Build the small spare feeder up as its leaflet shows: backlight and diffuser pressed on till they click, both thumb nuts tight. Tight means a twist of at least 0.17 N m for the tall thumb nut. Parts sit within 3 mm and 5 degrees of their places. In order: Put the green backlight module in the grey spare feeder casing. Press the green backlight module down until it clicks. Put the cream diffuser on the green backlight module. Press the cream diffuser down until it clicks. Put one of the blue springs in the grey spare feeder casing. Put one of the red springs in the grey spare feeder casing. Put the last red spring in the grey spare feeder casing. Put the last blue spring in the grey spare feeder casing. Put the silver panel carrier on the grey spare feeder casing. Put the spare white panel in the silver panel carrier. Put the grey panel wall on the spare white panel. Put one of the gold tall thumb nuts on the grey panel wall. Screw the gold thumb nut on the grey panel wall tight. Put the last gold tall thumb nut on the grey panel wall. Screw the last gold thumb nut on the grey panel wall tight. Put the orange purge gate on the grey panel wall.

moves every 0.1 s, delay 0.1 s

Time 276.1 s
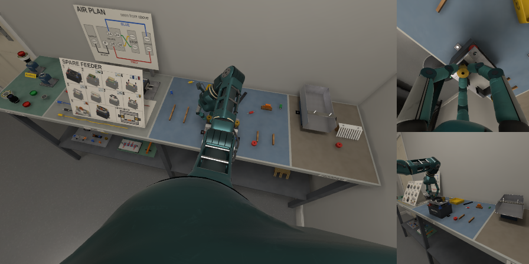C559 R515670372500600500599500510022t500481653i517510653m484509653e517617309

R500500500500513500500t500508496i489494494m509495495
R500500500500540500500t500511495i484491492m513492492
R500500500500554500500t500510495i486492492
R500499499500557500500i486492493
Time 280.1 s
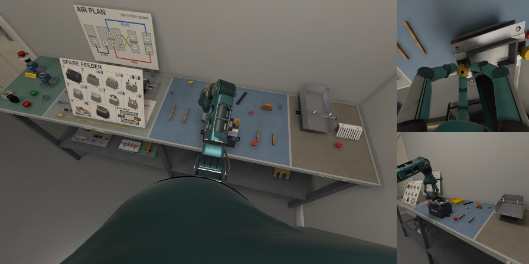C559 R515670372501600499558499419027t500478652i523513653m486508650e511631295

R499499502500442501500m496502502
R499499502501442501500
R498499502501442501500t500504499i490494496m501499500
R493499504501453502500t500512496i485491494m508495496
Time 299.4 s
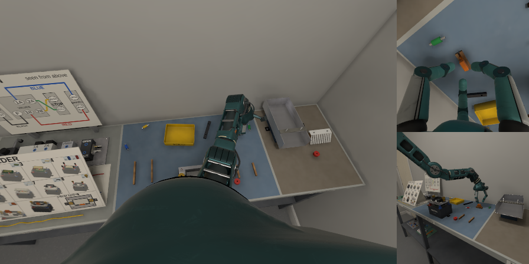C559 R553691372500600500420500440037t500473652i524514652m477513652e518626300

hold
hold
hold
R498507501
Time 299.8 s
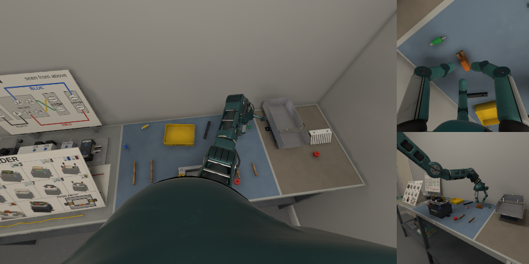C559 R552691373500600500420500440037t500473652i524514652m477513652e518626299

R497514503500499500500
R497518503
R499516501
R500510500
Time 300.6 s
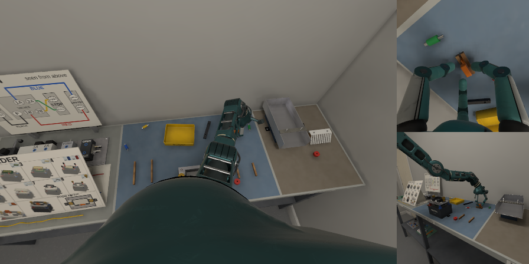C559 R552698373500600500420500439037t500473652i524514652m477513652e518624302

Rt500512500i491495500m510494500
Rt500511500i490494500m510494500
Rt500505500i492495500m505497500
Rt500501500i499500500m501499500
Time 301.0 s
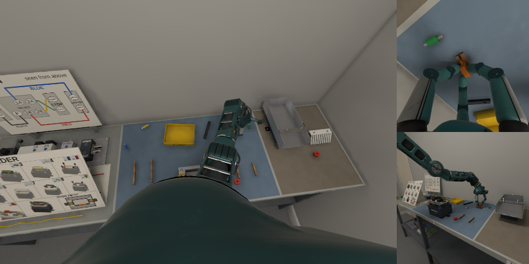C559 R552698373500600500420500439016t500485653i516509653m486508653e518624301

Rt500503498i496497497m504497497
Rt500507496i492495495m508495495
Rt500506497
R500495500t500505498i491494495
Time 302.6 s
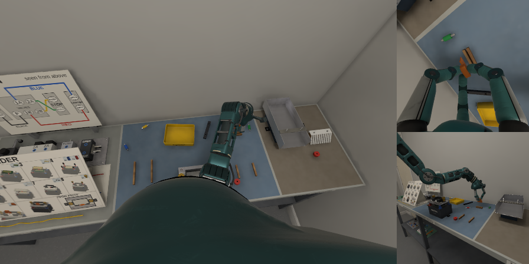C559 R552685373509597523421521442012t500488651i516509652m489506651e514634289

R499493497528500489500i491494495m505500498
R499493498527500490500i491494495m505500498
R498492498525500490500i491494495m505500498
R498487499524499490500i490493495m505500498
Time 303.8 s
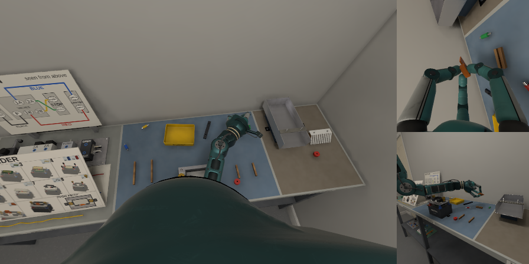C559 R552674373531557576434571473012t500488651i516509652m489506651e505646261

Rt501503499i490493495m505501499
R500500499t501503499i490493495m505501499
Rt501503498i490493494m505501498
Rt501503498i490493494m505501498
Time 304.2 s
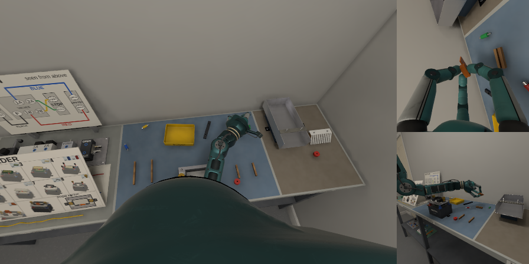C559 R552674373531557576434570473012t500488652i516509652m489506652e505646261

Ri490493494m505501498
Rt501503499i490493495m505502499
Rt501503499i490493495m505502498 B499500500
Rt501503499i490493495m505502498 B492500500
Rt501503499i490493495m505502499 B480500500
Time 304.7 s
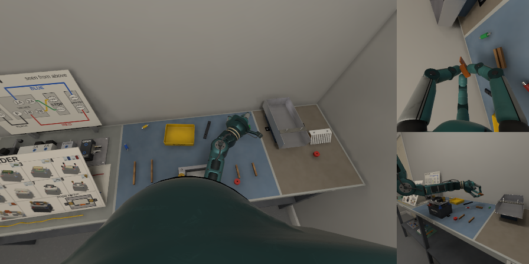C559 R552674373531557576434570473012t500488651i516509652m489506652e505646261

Rt501503499i490493495m505502499 B465500501
Rt501503499i490493495m505501499 B453500502
Rt501503498i490493494m505501498 B443500502
Rt501503498i490493494m505501498 B438500501
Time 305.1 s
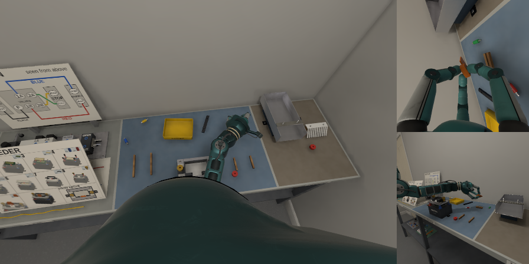C559 R552675372531558576434570473012t500488652i516509652m489506652e505646259

Rt501503499i490493495m505502499 B436500500
Rt501503499i490493495m505502499 B439500500
Rt501503499i490493495m505502499 B446500500
Rt501503499i490493495m505501498 B457500500
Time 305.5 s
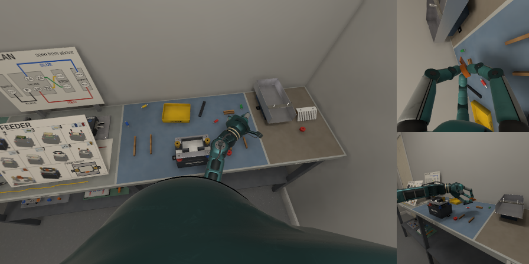C559 R552674373531557576434571474012t500488652i516509652m489506652e505646262

Rt501503499i490493495m505501498 B470500500
Rt501503498i490493494m505502498 B484500500
Ri490493495m505502499
Rt501503499i490493495m505502499
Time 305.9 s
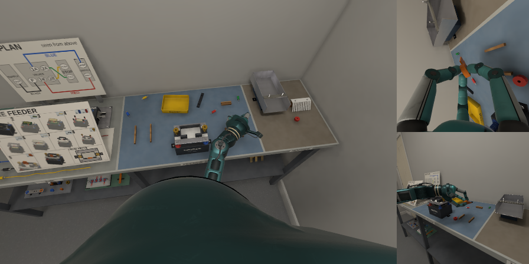C559 R551674374531557576434571474012t500488652i516509652m489506651e504646263

Rt501503499i490493495m505502499
Rt501503499i490493495m505502498
Rt501503498i490493494m505502498
Rt501503499i490493495m505502499
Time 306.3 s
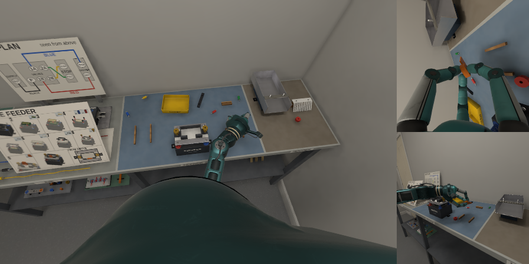C559 R552675372531557576434570473012t500488652i516509652m489506652e505646260

Rt501503499i490493495m505502499
Rt501503499i490493495m505502499
Rt501503498i490493495m505502498
Rt501503498i490493495m505502498
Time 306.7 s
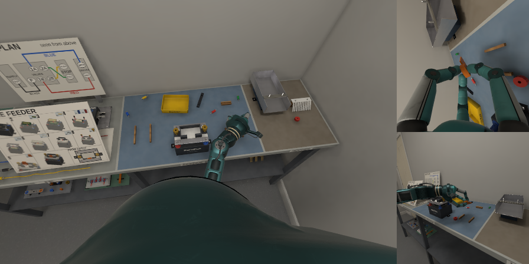C559 R552674373531557576434570473012t500488652i516509652m489506652e505646261

R493496498500499501500t501503499i490493495m505502499
R472487494501497504500t501503499i490493495m505502499
R452477491500496508500t501503499i490493495m505502499
R444472489496496511500t501503498i490493494m505502498
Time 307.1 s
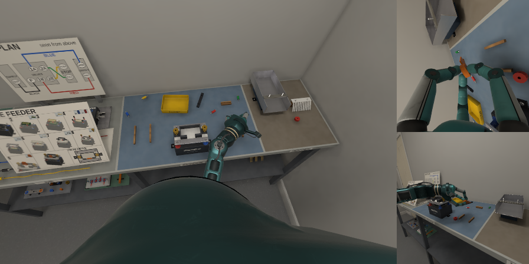C559 R547672372528558577433569473012t500488652i516509652m489506652e503646259

R443471488489496512500t501503499i490493495m505502499
R444475486481496513500t501503499i490493495m505502499
R445481485475497513500t501503499i490493495m505502499
R448490484470497511500t501503498i490493495m505502498
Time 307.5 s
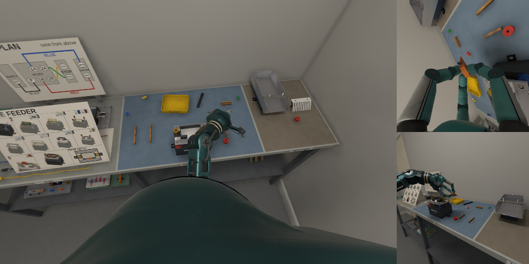C559 R524661367514571569424553461012t500488652i516509652m489506652e501647256

R453496483466498509500t501503498i490493495m505502498
R458499482465499507500t501503499i490493495m505502498
R463501483466500504500t501503499i490493495m505502499
R469508485470500502500t501503499i490493495m505502499
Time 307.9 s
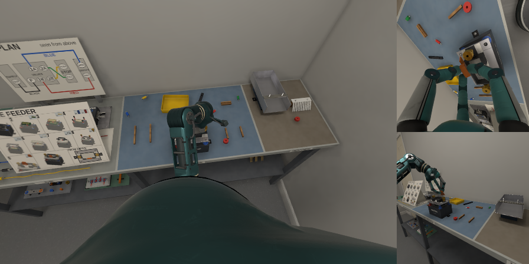C559 R504660358502595532420521443011t500488651i516509652m489506651e496642274

R478512488476501500500t501503499i490493495m505502499
R489509493486501500500t501503499i490493495m505502499
Rt501502499i490493495m505502499
Rt501502498i490493494m505502498
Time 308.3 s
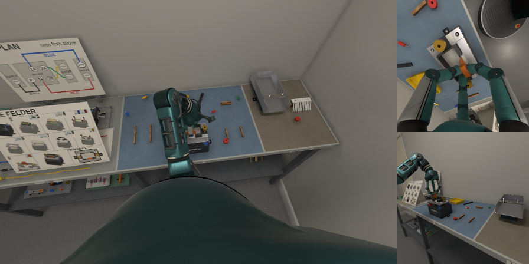C559 R494663352501600499420500440011t500488652i516509652m489506652e492637285

Rt501503498i490493495m505502498
Rt501503499i490493495m505502498
Rt501503499i490493495m505502499
R500500501t501503499i490493495m505502499
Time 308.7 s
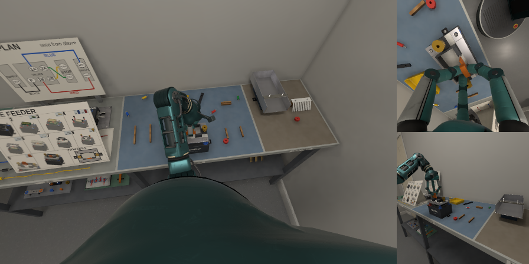C559 R494663352501600499420500440011t500488651i516509652m489506651e492637286

R500500501t501503499i490493495m505502499
Rt501502499i490493495m505502499
Rt501502499i490493495m505502499
Rt501503499i490493495m505502498
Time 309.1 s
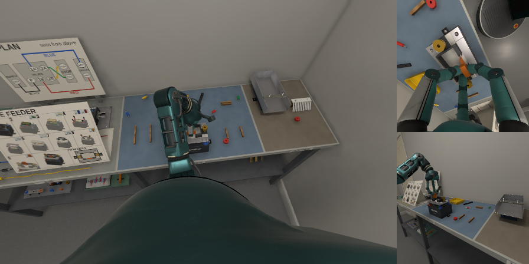C559 R494663353501600499420500440012t500488652i516509652m489506652e492637286

Rt501503499i490493495m505502498
R501501500500499500500t501503498i490493494m505502498
R502503501501499500500i490493495m505502499
R502505501501499500500t501502499i490493495m505502499
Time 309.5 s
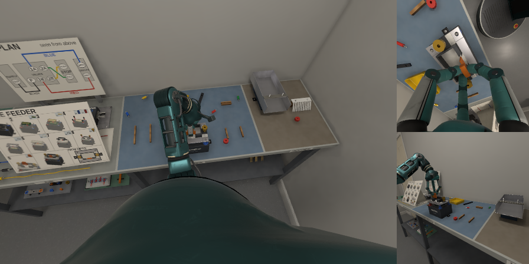C559 R494664353501600499420500440011t500488652i516509652m489506651e492637286

R501506500t501502499i490493495m505502499
R500506500t501502499i490493495m505502498
R500506500t501503499i490493495m505502498
R500505500t501502499i490493495m505502498
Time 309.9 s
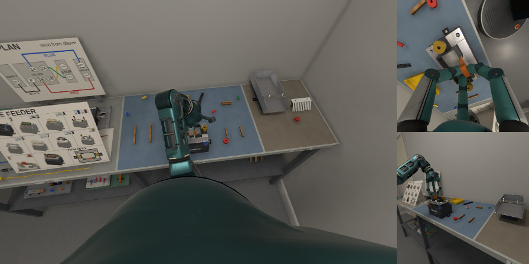C559 R495666353501600500421500439011t500488651i516509652m489506652e492638285

R500504500t501502499i490493495m505502498
Rt501502499i490493495m505501498
Rt501502500i490493495m505501499
R501502500t501501500i490493495m505501499
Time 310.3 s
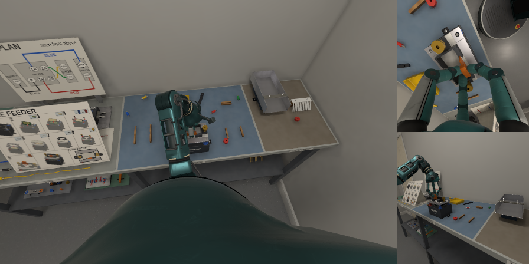C559 R494666353501600500421500439011t500489651i516509652m489506651e493638285

R501496500t501501499i490493495m506501498
R501487500t501502499i490493495m506501498
R501486500t501502499i490493495m505502498
R500492500t501502499i490493495m505502498
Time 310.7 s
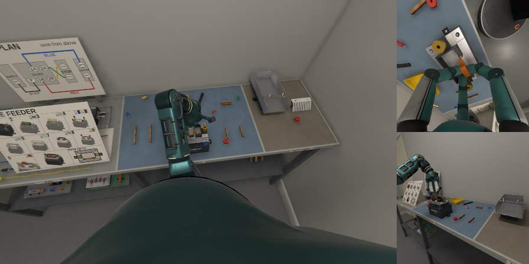C559 R494664353501600500421500439011t500488651i516509652m489506651e492637285

Rt501502499i490493495m505502498
Rt501502499i490493495m505502499
Rt501502499i490493495m505502499
Rt501502499i490493495m505502499
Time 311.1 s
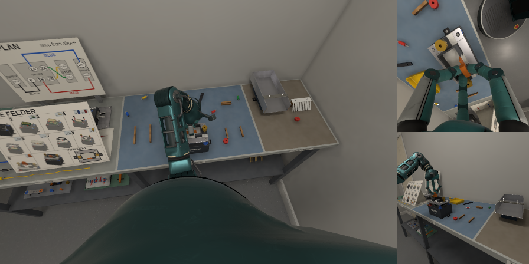C559 R494662353501600500421500439011t500488651i516509652m489506651e492637286

R500501500t501502499i490493495m505502498
R499505501498502497500t501502499i490493495m505502498
R498508501496503496500t501502499i490493495m505502498
R498508501497502497500t501502499i490493495m505502499
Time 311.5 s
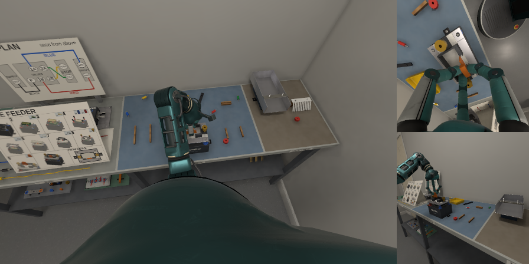C559 R494663353502600499420501440011t500488651i516509652m489506651e492637286

R500507500t501502499i490493495m505502499
R500506499t501502499i490493495m505502499
R500506499t501503499i490493495m504502499
Rt501503499i490493495m504502499
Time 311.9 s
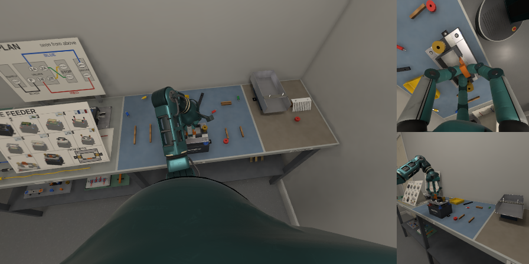C559 R494666353505600496419501441011t500488651i516509652m490506651e491636287

Rt500504498i491495496m505497497
hold
hold
R500508500
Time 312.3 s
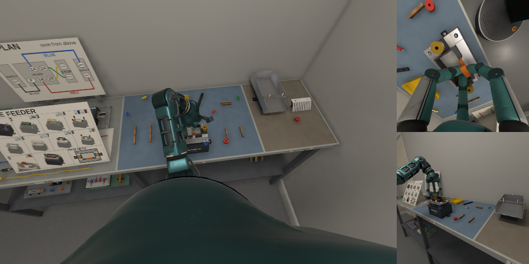C559 R494667353505600496419501441011t500489651i516509652m490506651e491636286

R500515500i491495496
R500513500t500499500i495497498m501500499
Rt500492501i501501499m494504501
Rt500487501i505503500m489507502
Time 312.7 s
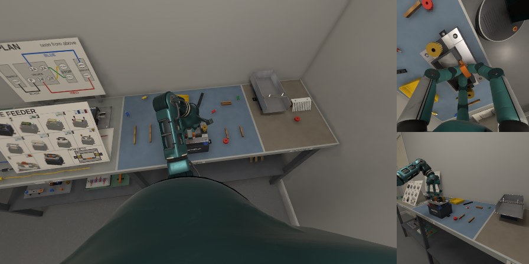C559 R494671353505600496419501441011t500488651i516509652m490506651e491637285

Rt500487501i506503500m488507502
Rt500493501m493504501
hold
hold
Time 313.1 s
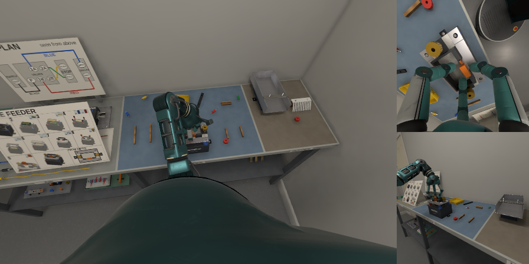C559 R494671353504600496419501441033t500474652i522512652m479512652e491637285

hold
Rt500501500
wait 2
R500487500
R501472498502501500500
R501462490512505502500
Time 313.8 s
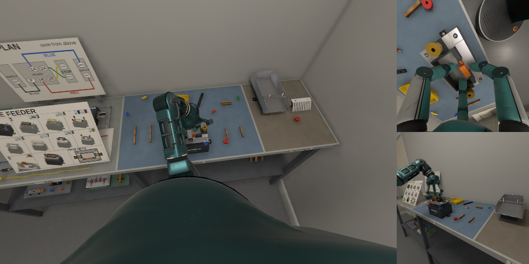C559 R494670353505600496419501441034t500475653i522513652m478513652e491637285

R501462479522509503500t500497500i502501500m498501500
R502467472528511505500t500491500i507504500m493504500
R502473470529511506500t500487500i511506500m488507500
R502479471528511508500t500484500i514508500m485508500
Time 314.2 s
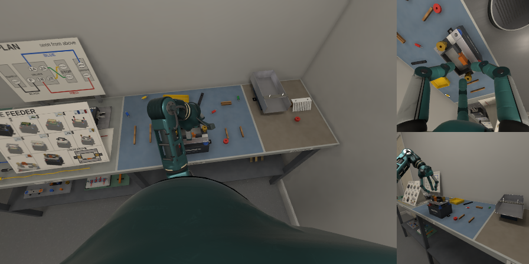C559 R494655347501597522413512452040t500471653i525514652m476514653e492641275

R502483474528511509500t500483500i515509500m484509500
R502486475528510510500t500483500i516509500m484509500
R502488476526509510500t500483500i516509500m484509500
R501492484517505507500t500483500i516509500m484509500
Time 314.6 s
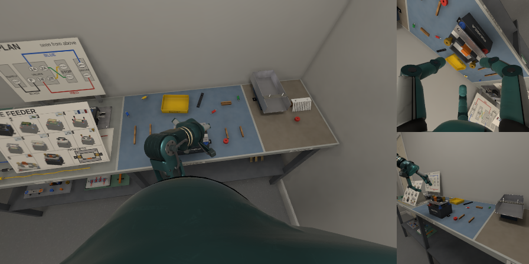C559 R495646337497580559405517472082t500450653i542524652m457525653e498647252

R500496493t500482500i516509500m485509500
Rt500483500i516509500m485509500
Rt500482499i515509499m485509499
R500501502t500491500
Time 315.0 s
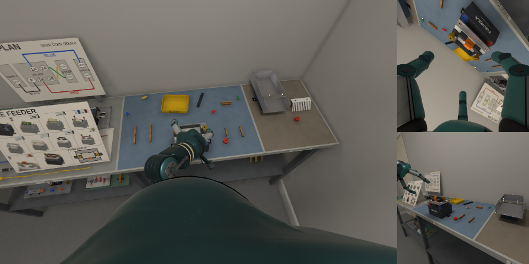C559 R495643333495570571403515479129t500427653i563536653m438536653e502647242

Rt500494500i505503500
Rt500497500
Rt500499499
hold
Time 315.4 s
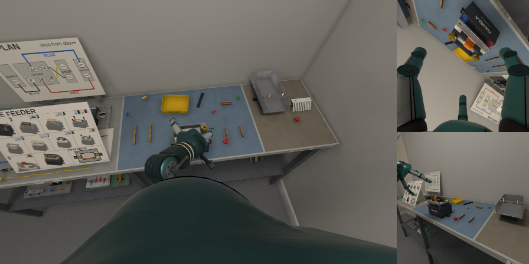C559 R495644333495570571403515479148t500415653i573542652m427542652e502647242

Rt500501500
hold
hold
hold
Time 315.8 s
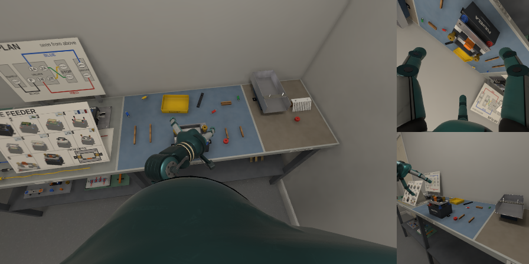C559 R495644333495571571403515479148t500415652i573542653m427542652e502647242

hold
hold
hold
hold
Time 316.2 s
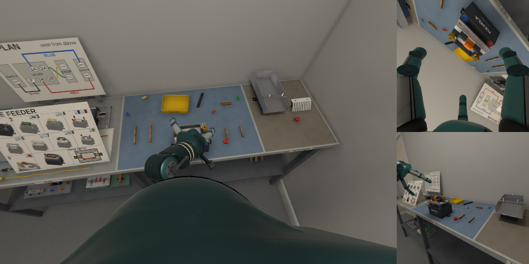C559 R495644333495570571403515479148t500416653i573542653m427542652e502647242

hold
hold
hold
hold
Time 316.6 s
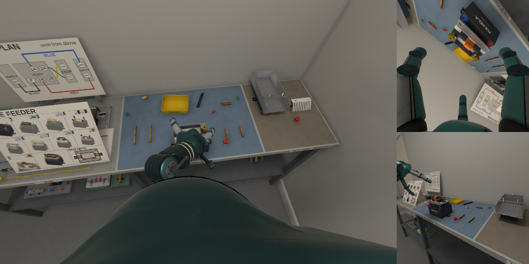C559 R495644333495571571403515479148t500416653i573542653m427542652e502647242

done
